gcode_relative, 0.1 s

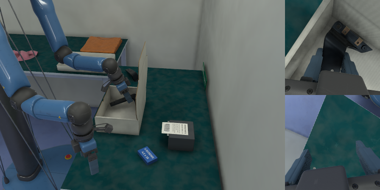R 486 -410 93, 2 0 -100, -62 78 -2, 94. L 548 78 58, 35 16 -92, 42 -91 0, 40. Base. Camera 763 -1019 802, -11 83 -55, 99 13 0

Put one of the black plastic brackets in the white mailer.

T2 G91 G1 X-0.2 Y0.0 Z-7.5 A0.0 B0.0 C0.0 S34.7
